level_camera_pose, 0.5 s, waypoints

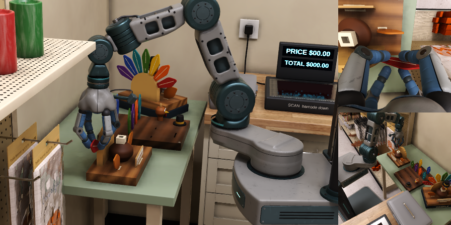R -179 606 1464, -2 100 -4, -81 -4 -59, 30, tips 0 -25 157, 24 0 157, 0 24 157, -24 0 157. Camera 721, 1 33 94, 100 -4 0
R455652616498600496419496441030t500500500i500500500m500500500r500500500

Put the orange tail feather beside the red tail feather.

R458642626498600495419495441028t500501501i500500501m500499501r500500501
